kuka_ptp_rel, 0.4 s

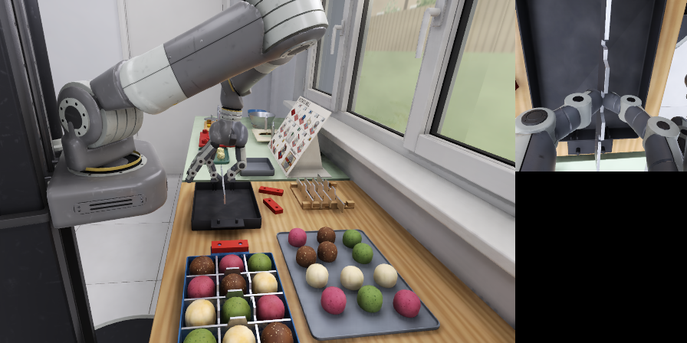R joints 46 63 87 136 -89 83 -104, 358 145 105, -12 -1 -99, -95 28 11, 0, tips 0 -10 175, 30 99 175, 0 10 178, -30 99 175. Torso joints 680. Base. Camera 84 -659 462, 40 84 -37, 91 -42 5

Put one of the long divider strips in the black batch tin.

PTP_REL {A1 -1.35, A2 0.93, A3 -1.71, A4 2.63, A5 -1.48, A6 -2.03, A7 4.43}
